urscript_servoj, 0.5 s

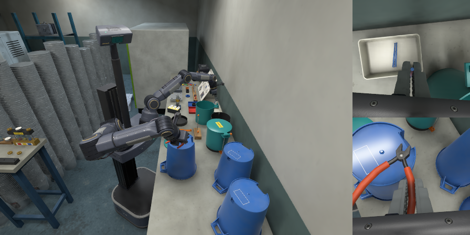R joints 41 54 87 82 137 -78 -63, 520 -114 324, 7 62 -78, 97 14 19, 11. L joints 52 45 -19 42 20 66 129, 406 753 166, 31 8 -95, 32 -95 3, 3. Torso joints 588. Base. Camera 844 -719 908, -44 72 -54, 85 52 0
servoj([0.7161, 0.9365, 1.5270, 1.4236, 2.3995, -1.3633, -1.0934]) # right
rq_move(230) # right
servoj([0.9152, 0.7795, -0.3356, 0.7284, 0.3574, 1.1468, 2.2576]) # left
rq_move(247) # left
set_torso([0.588])
set_base([0.000, 0.000, 0.0000])

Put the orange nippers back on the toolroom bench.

servoj([0.7157, 0.9369, 1.5268, 1.4230, 2.4012, -1.3646, -1.0924]) # right
rq_move(255) # right
servoj([1.0037, 1.0172, -0.3533, 0.5310, 0.3851, 1.0754, 2.3425]) # left
rq_move(254) # left
